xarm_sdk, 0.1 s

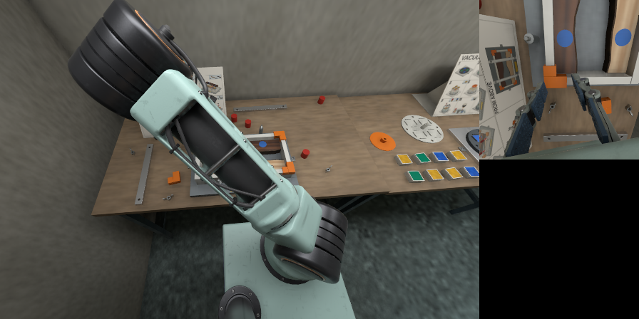R 492 259 974, 0 0 -100, -97 -25 0, 49. Base. Head -5 58. Camera -12 128 1553, 53 -4 -85, -9 -100 0
arm.set_servo_cartesian([491.6, 258.6, 973.5, 179.9, 0.0, -75.7])
arm.set_gripper_position(302)
base.move(0.0, 0.0, 0.0)
head.move(-4.9, 57.9)

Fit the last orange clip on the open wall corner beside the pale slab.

arm.set_servo_cartesian([464.7, 286.1, 965.9, 179.6, -0.1, -55.5])
base.move(0.0, 0.1, 0.0)
